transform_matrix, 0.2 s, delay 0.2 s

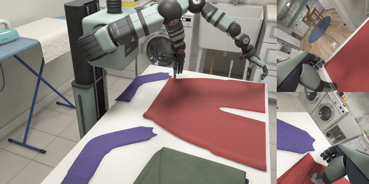R 293 208 44, 1 -8 -100, -8 99 -8, 50, tips 13 8 105, 17 71 106, 4 71 105, -10 71 102. L 682 312 49, 0 1 -100, -100 -6 0, 55, tips 13 -5 104, 18 -73 105, 4 -73 105, -10 -74 102. Base. Camera 560 -980 640, -32 80 -51, 93 37 -1
right matrix: -0.997 -0.078 0.009 0.293 -0.078 0.993 -0.083 0.208 -0.002 -0.084 -0.996 0.044; gripper: 0.050; thumb: 0.013 0.008 0.105; index: 0.017 0.071 0.106; middle: 0.004 0.071 0.105; ring: -0.010 0.071 0.102
left matrix: 0.058 -0.998 -0.004 0.682 -0.998 -0.058 0.005 0.312 -0.006 0.003 -1.000 0.049; gripper: 0.055; thumb: 0.013 -0.005 0.104; index: 0.018 -0.073 0.105; middle: 0.004 -0.073 0.105; ring: -0.010 -0.074 0.102
base: 0.000 0.000 0.000

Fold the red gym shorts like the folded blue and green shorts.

right matrix: -0.997 -0.078 0.009 0.292 -0.078 0.993 -0.083 0.208 -0.003 -0.084 -0.996 0.042; index: 0.017 0.070 0.106
left matrix: 0.058 -0.998 -0.004 0.681 -0.998 -0.058 0.005 0.312 -0.006 0.003 -1.000 0.047; thumb: 0.013 -0.006 0.104; index: 0.018 -0.074 0.105; middle: 0.004 -0.074 0.105
